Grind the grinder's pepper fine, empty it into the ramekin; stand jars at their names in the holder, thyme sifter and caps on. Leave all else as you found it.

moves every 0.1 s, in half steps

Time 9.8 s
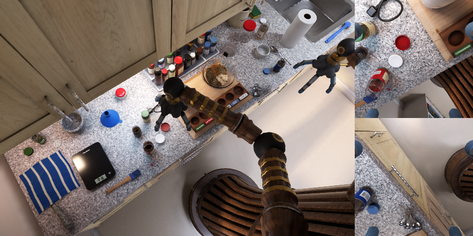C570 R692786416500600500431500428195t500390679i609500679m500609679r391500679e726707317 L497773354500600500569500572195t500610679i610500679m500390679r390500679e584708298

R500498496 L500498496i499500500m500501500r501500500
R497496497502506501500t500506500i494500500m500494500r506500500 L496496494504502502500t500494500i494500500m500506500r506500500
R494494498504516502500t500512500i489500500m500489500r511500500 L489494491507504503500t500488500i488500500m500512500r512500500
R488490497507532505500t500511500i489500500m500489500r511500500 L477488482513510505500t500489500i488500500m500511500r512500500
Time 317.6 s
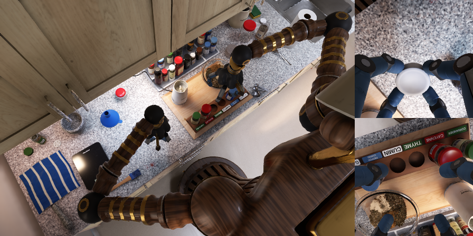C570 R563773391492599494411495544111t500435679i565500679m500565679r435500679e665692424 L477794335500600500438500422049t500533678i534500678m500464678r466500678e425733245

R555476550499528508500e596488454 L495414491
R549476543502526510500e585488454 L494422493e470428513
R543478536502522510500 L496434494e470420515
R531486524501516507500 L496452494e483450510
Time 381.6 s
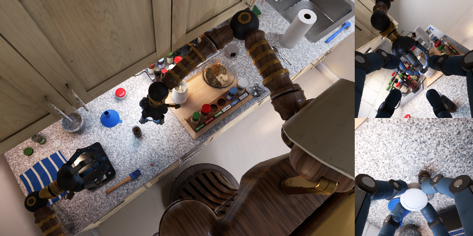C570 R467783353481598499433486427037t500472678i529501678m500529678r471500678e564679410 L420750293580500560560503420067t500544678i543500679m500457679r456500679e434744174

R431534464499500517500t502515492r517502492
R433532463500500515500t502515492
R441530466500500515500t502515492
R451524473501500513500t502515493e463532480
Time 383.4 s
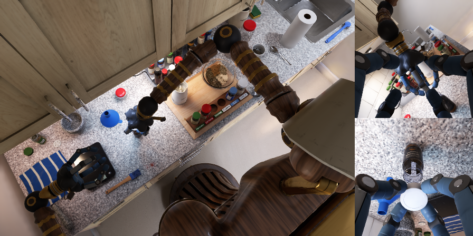C570 R448793344468595499435477427038t500472679i529500678m500529678r471500679e550691403 L420750293580500560560503420067t500544678i543500679m500457679r456500679e434744174

R519526502
R521534502
R517532501e501520498
R506524501e493512495
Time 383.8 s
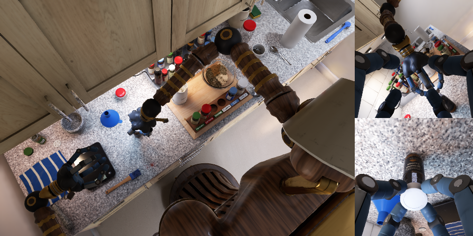C570 R451799344468595499435477427038t500472679i529500678m500529678r471500679e552695404 L420750293580500560560503420067t500544678i543500679m500457679r456500679e434744174

R498514499501500498500
R492508499500500496500
R489502500501500492500
R489500500501500487500
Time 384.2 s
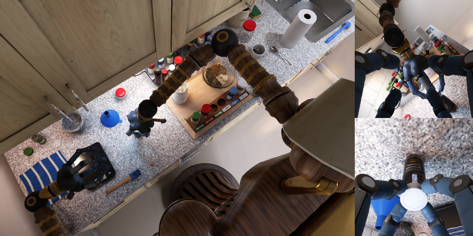C570 R449802344472596499434481427038t500472679i529500678m500529678r471500679e549696402 L420750293580500560560503420067t500544678i543500679m500457679r456500679e434744174

R492500499500500485500
R494500498501500483500
R496500498502500481500
R496498500502500481500
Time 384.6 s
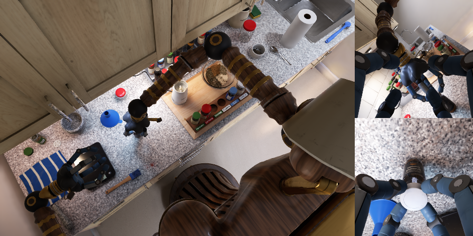C570 R448802344485599499432490427038t500472679i529500678m500529678r471500679e541695397 L420750293580500560560503420067t500544678i543500679m500457679r456500679e434744174

R496500500501500483500
R498500499501500483500t501511495i490499496
R501502498500500485500e469498476
R503502499501500487500
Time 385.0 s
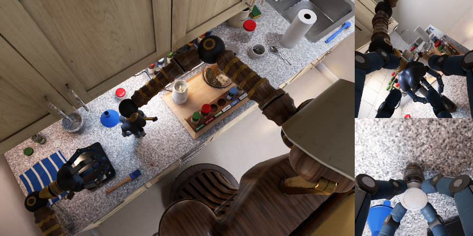C570 R447803344498600500432498427038t500472679i529500678m500529678r471500679e535694392 L420751293580500560560503420067t500544678i543500679m500457679r456500679e434744174

R504504500t501511494m500483491
R505504498
R506506501
Rt501512494i489500495m500482491r512502495
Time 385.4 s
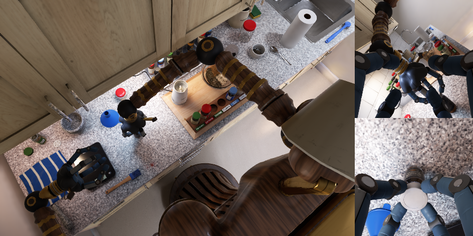C570 R448804344500600500432500427038t500472678i529500678m500529678r471500679e533695391 L420750293580500560560503420067t500544678i543500679m500457679r456500679e434744174

R504500500t501514494i487500494m500480490r514502494
Rt501515493i485500493m500478489r516501492
Rt501515492i484500493m500477488r517501492
Rt501515492
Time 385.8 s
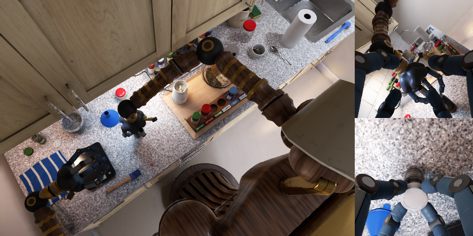C570 R448804344499600500432500427037t500472678i529500678m501529678r471500678e534695391 L420750293580500560560503420067t500544678i543500679m500457679r456500679e434744174

Rt501517492i482500492m499475487r519501491
R503502499500502500500t501526485i469500482m499463476r532501481
R503504499500506500500t501531480i462500475m499456469r539501474
R504504500500522500500t501531480i462500475
R504506500500540500500t501530481
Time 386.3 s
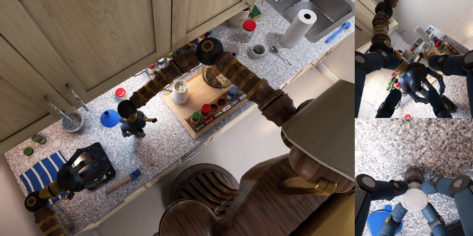C570 R448804344500600500426500432036t500473677i528501677m501529678r472500678e533696391 L420750293580500560560503420067t500544678i543500679m500457679r456500679e434744174

R503506499500562500500t501530481i462499476e494512493
R503506499500580500500t501530481
R503506497500590500500t501530481e499508497
R505506498500594500500t501530481
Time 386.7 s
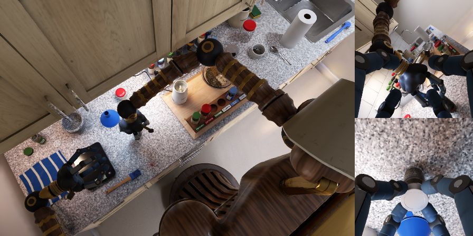C570 R448804344500600500402500481036t500473677i528501677m501529678r472500678e533697391 L420751293580500560560503420067t500544678i543500679m500457679r456500679e434744174

R503506499500594500500t502530481e499510497
R503508499500594500500t502530481
R503508499502596501500t502530481e496512494
R504508500502598501500t502530481e496514494
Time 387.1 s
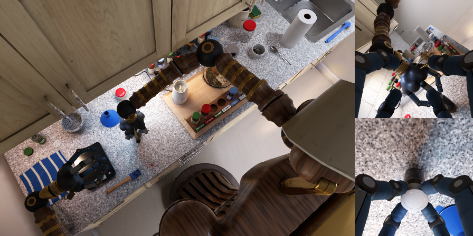C570 R448805344500600500409500541036t500473677i528501677m501529678r472500678e534698391 L420750293580500560560503420067t500544678i543500679m500457679r456500679e434744174

R503506499500594500500t502530481e501510498
R503502499500586500500t502530481
R503496499502570501500t502530481
R504486500502550501500t502530481
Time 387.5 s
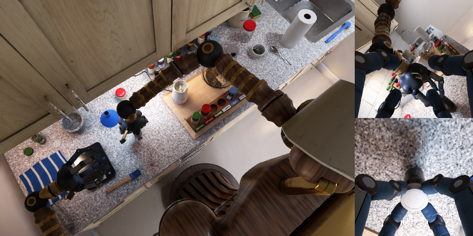C570 R447804344500600500459500591036t500473677i528501677m501529678r472500678e534700391 L420750293580500560560503420067t500544678i543500679m500457679r456500679e434744174

R504478500500528500500t502530481e498490499
R503472499500512500500t502530481m499455468
R503476499t502530481
R503484499t502530481
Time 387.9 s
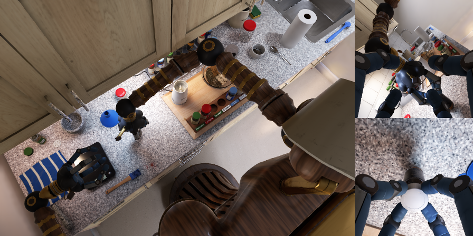C570 R448800344500600500471500596036t500473677i528501677m501529678r472500678e534697392 L420750293580500560560503420067t500544678i543500679m500457679r456500679e434744174

R502490501t502530481r538501475
Rt502530481
Rt502530481
Rt502530481i462498476
Rt502530481m498455468
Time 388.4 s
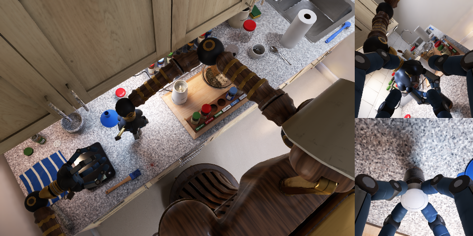C570 R447799344501600500471500596036t500473677i528501677m501529678r472500678e535697392 L420750293580500560560503420067t500544678i543500679m500457679r456500679e434744174

R509494499498498504500t502530481 L506498501
R514490502495498507500t502530481 L513498505
R525482507491496511500t502530481 L522498514
R537474509488492519500t502530481 L533498520
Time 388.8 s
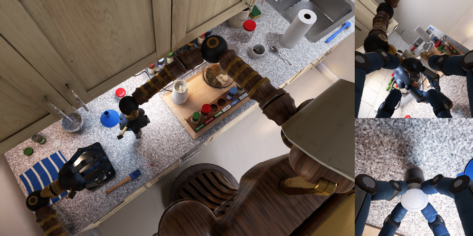C570 R450797344496600497469502595036t500473677i528501677m500529678r472500678e540697396 L422751295580500560560503420067t500544678i543500679m500457679r456500679e435745174

R551466513482490527500t502530481e600502562 L543496527
R559458514478488532500t502530481e626508567 L549496532e501510507
R563454516479486534500t502530481e642520560 L553498534e501510507
R563456516478486536500t502530481e649532548 L553498534e502512510
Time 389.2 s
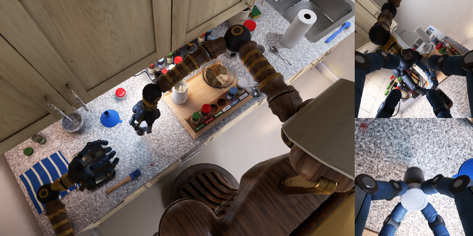C570 R460789347474595482460506591036t500473677i528501677m500529678r472500678e567698410 L431750302580500560560503420067t500544678i543500679m500457679r456500679e436747174

R561458515478488536500t502530481e652538536 L551498533e503514512
R562458513478488536500t502530481r538502475e654544522 L550500535e503514514
R562456513480488537500t502530481e653550509 L550500535e501514513
R561458515482488538500t502530481e652554495 L553498534
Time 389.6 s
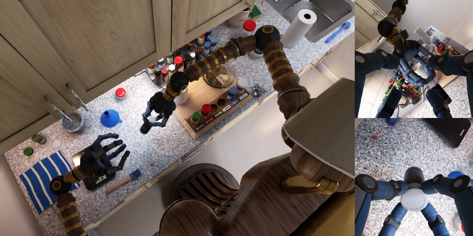C570 R472779349452581465450507586036t500473677i528501677m500529678r472500678e601706416 L442750310580500560560503420067t500544678i543500679m500457679r456500679e437750176

R561458515481490540500t502530481e648558480 L553498534
R562458513481490540500t502530481 L551498533
R562460513482490538500t502530481 L550498535
R559462514484492539500t502530481r538502476 L552498535
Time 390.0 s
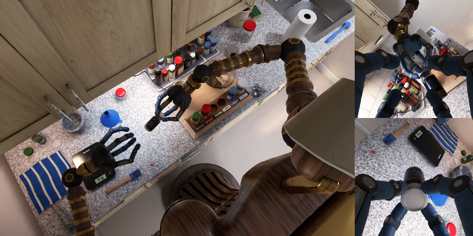C570 R485769352435559452442502581036t500473677i528501677m500529678r472500678e632720409 L453750317580500560560503420067t500544678i543500679m500457679r456500679e438753179

R559462514483492540500t502530481 L552498535e493508521
R560460512483492540500t502530481 L551498533
R558460512485494541500t502530481 L551498533
R557460509485496541500t502530481 L551498533
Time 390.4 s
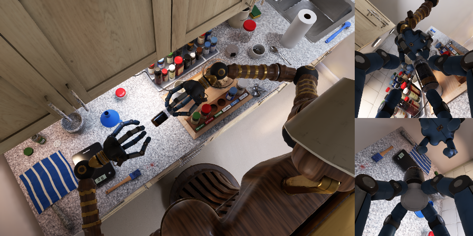C570 R497759355423531444440493579036t500473677i528501677m500529678r472500678e655744387 L464750325580500560560503420067t500544678i543500679m500457679r456500679e437756183

R553462508485496539500t502530481 L548498531
R547468507488496534500t502530481 L540500528e491506522
R536476507491496527500t502530481 L533500520500500500500
R524482504492496518500t502530481 L521500513
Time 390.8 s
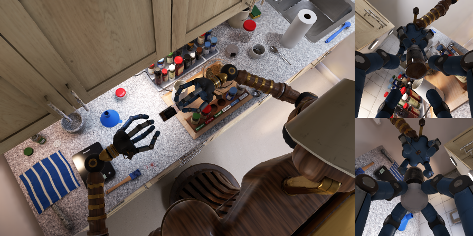C570 R507751358419505442442484580036t500473677i528501677m500529678r472500678e662762365 L473750331580500560560503420067t500544678i543500679m500457679r456500679e436758187

R513490499495498511500t502530481 L512498507
Rt502530481
Rt502530481
R503500497500498500500t502530481
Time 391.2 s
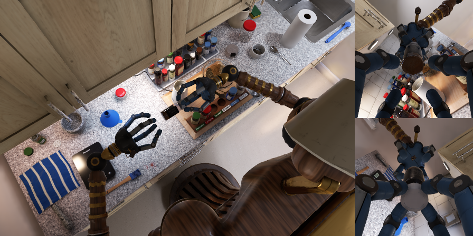C570 R509749358419500441442482580036t500473677i528501677m500529678r472500678e661765361 L474750333580500560560503420067t500544678i543500679m500457679r456500679e436758188

Rt502530481
Rt502530481
R501498498t502530481
Rt502530481
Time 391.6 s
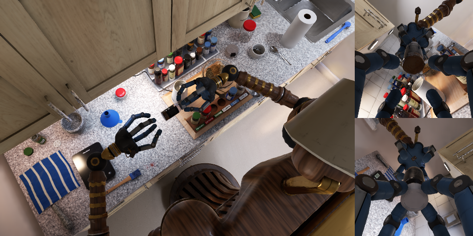C570 R509749358420500441441482579036t500473677i528501677m500529678r472500678e661765361 L474750333580500560560503420067t500544678i543500679m500457679r456500679e436758188

Rt502530481 L502500496
Rt502530481
Rt502530481
Rt502530481 L501498498
Rt502530481
Rt502530481i462498475
Rt502530481
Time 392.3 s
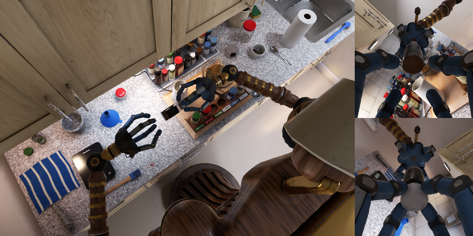C570 R509749358420500441441482579036t500473677i528501677m500529678r472500678e661765361 L474750332580500560560503420067t500544678i543500679m500457679r456500679e436758188

Rt502530481 L506498501
Rt502530481 L511498505
Rt502530481 L519498510
Rt502530481 L529498519
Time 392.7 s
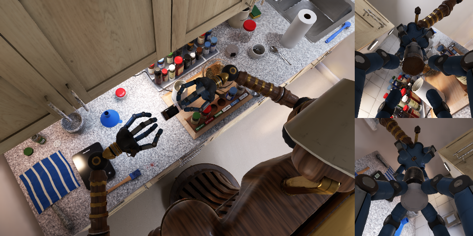C570 R509749358420500441441482579036t500473677i528501677m500529678r472500678e661765361 L476750334580500560560503420067t500544678i543500679m500457679r456500679e436759189

Rt502530481 L539498525
Rt502530481 L545498532e489504530
Rt502530481m498455467 L546498530e487502531
Rt502530481 L541498526
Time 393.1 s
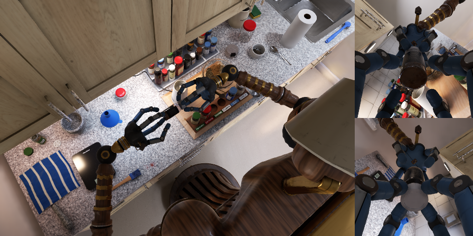C570 R509749358420500441441482579036t500473677i528501677m500529678r472500678e661765361 L485750341580500559559503420067t500544678i543500679m500457679r456500679e434760195

Rt502530481 L531498520
Rt502530481 L521498511
Rt502530481r537503476 L511498505
Rt502530481 L504498500
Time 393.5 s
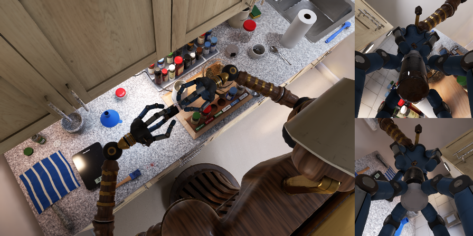C570 R509749358420500441441482579036t500473677i528501677m500529678r472500678e661765361 L490750344580500560560503420067t500544678i543500679m500457679r456500679e434761198

Rt502530481
Rt503530481 Lt500498501i496500500m500503501r504500500
Rt503530481 Lt500496501i494500500m500504501r506500500
Rt503530481 Lt500496500m500505500
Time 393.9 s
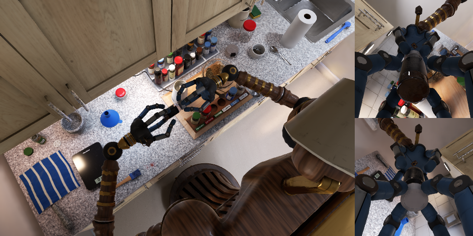C570 R509749358420500441441482579036t500473677i528501677m500529678r472500678e661765361 L490750344580500560560503420062t500541679i539500679m500459679r460500679e434761198

Rt503530481 Lt500494500i494500500m500506500r506500500
Rt503530481 Lt500494500i494500500m500506500r506500500
Rt503530481 Lt500495500i494500500m500506500r506500500
Rt503530481 Lt500494500i494500500m500506500r506500500
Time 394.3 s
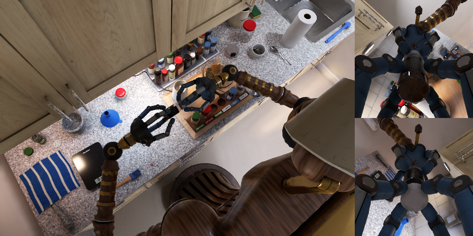C570 R509749358420500441441482579036t500473677i528501677m500529678r472500678e661765361 L490750344580500560560503420049t500534679i533500679m500466679r467500679e434761198

Rt503530481 Lt500494500i494500500m500506500r506500500
Rt503530481 Lt500495500i494500500m500501500r503500500
Rt503530481 Lt500494500i499500499m500501499r501500499
Rt503530481 Lt500491496i487500494m500515494r514500494
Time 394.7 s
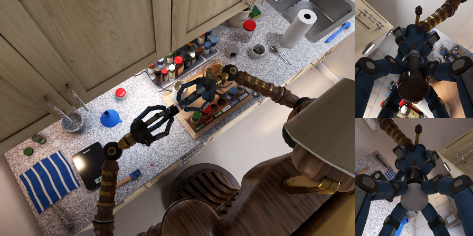C570 R509749358420500440441482579036t500473677i528501677m500529678r472500678e661765361 L490750344580500560560503420043t500529680i530500680m500467680r468500680e434761198

Rt503530481 Lt500480489i470500483m500532483r532500483
Rt503530481 Lt500470481i456500471m500546471r545500471
Rt503530481 Lt500469481i455500469m500547469r546500469
Rt503530481m497455467 Lt500470481
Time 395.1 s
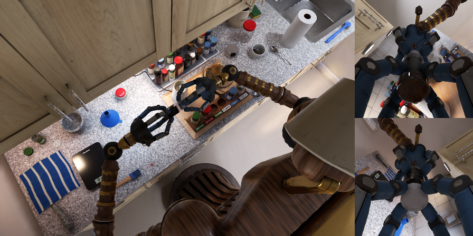C570 R509749358420500440441482579036t500473677i528501677m500529678r472500678e661765361 L490750344580500560560503420038t500527679i528501679m500470679r471499679e434761198

Rt503530481
Rt503530481
Rt503530481
Rt503530481
Rt503530481r537502477
Rt503530481
R503500499495500496500t503530481e502492510 L501500498505500504500
R503500499489500491500t503530481e505486513 L501500498511500509500
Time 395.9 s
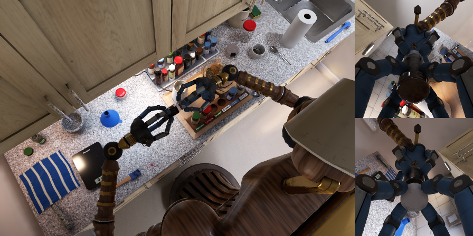C570 R509750358420501440441486579036t500473677i528501677m500529678r472500678e661764362 L490750344580500560560507420038t500527678i528501679m500470679r471499679e434761198

R503498499475500483500t503530481 L501498498524500519500
R501498498462500473500t503530481 L501498498538500527500
R502498496450500464500t503530481e514460539 L502500496550500536500e533534510
R503498497443500456500t503530481 L503502499557500544500
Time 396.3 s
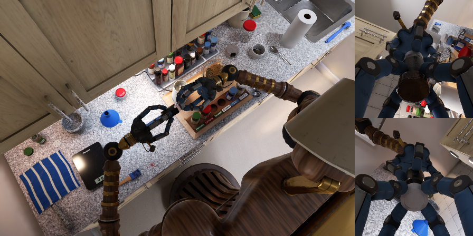C570 R509749358420500440442524578036t500473677i528501677m500529678r472500678e664758367 L490750344580500560554544428038t500527678i528501679m500470679r471499679e440767199

R503498499439500454500t503530481 L503500499560500547500
R501498498437500454500t503530481e510448543 L501500498563500546500e542536518
R501498498437500454500t503530481 L501500498565500547500
R501498498437500454500t503530481e504460532 L501500498564500549500
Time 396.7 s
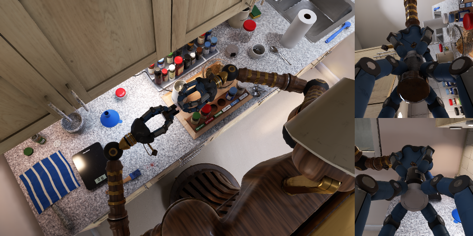C570 R509749358420500440457569558036t500473677i528501677m500529678r472500678e667747376 L490750344580499560534583456038t500527678i528501679m500470679r471499679e450776202

R501498498437500454500t503530481e498484514 L501500498562500548500
R502498496437500454500t503530481r537503476e496498505 L501500498562500548500
R502498496443500456500t503530481e496504500 L499500497557500544500
R502496496451500462500t503530481e495508496 L499500497549500538500
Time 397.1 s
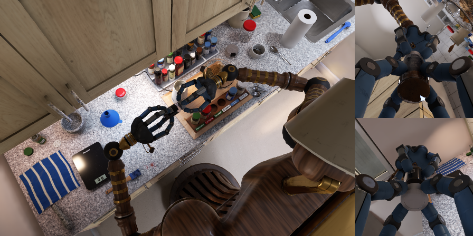C570 R509749358420500441490599514036t500473677i528500677m502529678r472502678e667745378 L490750345580499560498600504038t500527679i528500679m498470679r470500679e458782206

R501496498462500473500t503530481r537501477e494506498 L499498497538500529500
R501498498475498483500t503530481i462502477m493454467r537498477 L499500497524500521500
R502498496487498490500t503530481i464507478m489455467r536494477 L499500497512500512500
Rt503530481i463509478m486455467r535491477
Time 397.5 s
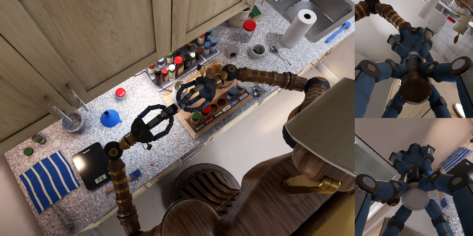C570 R508749358420500441501600499035t500474677i529495678m509529677r475507677e667745378 L490750345580500560487597518038t500527678i525496678m492470679r468504680e461784208

R502498496t504530481i463510477m485455467r534490477
Rt504530481i463511477m484455467r535490477
Rt504530481m484455467r535489477
R502498496497498497500t504530481i462512477m483455467
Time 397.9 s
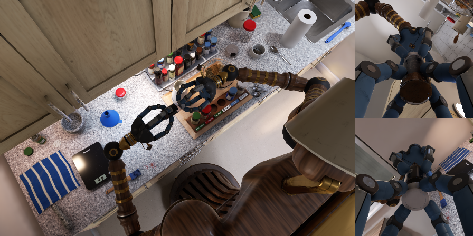C570 R508749358419500441501600499036t500473677i529496678m508529677r474505678e667745378 L490750345580500560487598518038t500527678i524495677m490470679r467505680e462784207

Rt504530481r535489476
Rt504530481i461512476m484455467r536489476
Rt504530481m484455467r536489475
Rt504530481i462512476r537489475
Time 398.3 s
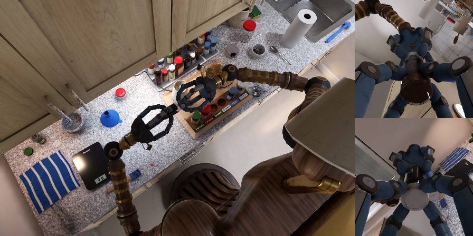C570 R508749358419501441501600499036t500473677i528498677m505529678r473503679e667744378 L490750345580500560487598518038t500527678i523494677m488470678r467506680e461784207

Rt504530481m484455467 L499498497505500504500
R502498496493496497500t505530481r538489474 L499500497507500505500
R502498496492496494500t505530481i463512477 L499500497508502506500
R503498497492498494500t505530481r539490473 L499498497508502508500
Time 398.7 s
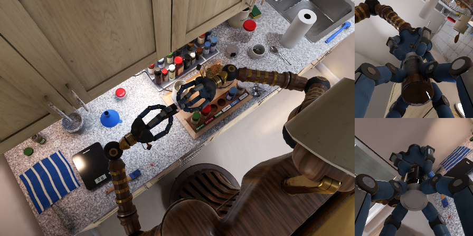C570 R508749358419500441503600496036t500473678i527500677m501529678r471501679e667744378 L490750345580500560485597520037t500527678i521491676m484470678r467509680e462784208

R503498497493498495500t505530481i464511478e497500501 L499498497508500508500i464509473r550492467
R504500495493498495500t505530481i465508478r541493472e494508498 L499498497508500506500
Rt504530481i466505479r541496472
Rt504530481i467504479m494455467r542497472 L497498497
